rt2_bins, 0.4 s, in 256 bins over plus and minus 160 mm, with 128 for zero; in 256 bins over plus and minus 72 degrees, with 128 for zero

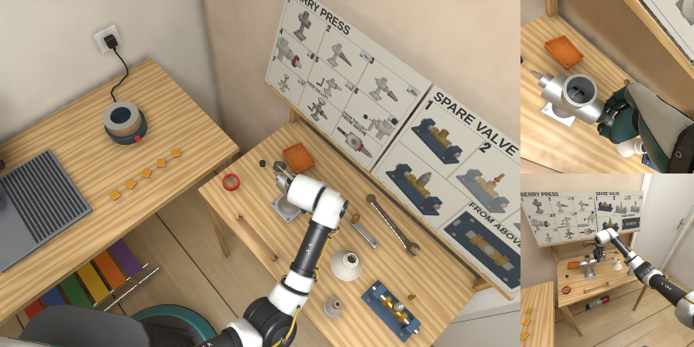R 534 -498 985, -16 13 -98, 75 -62 -21, 22, tips 15 28 124, 21 65 126, 3 64 126, -13 62 122, -27 61 109. Base. Camera 121 -426 1968, 45 8 -89, 16 -99 0

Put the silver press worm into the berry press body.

0 129 127 128 128 128 128 235 127 122 129 128 131 129 128 130 128 128 128 128 128 128 128 128 128 128
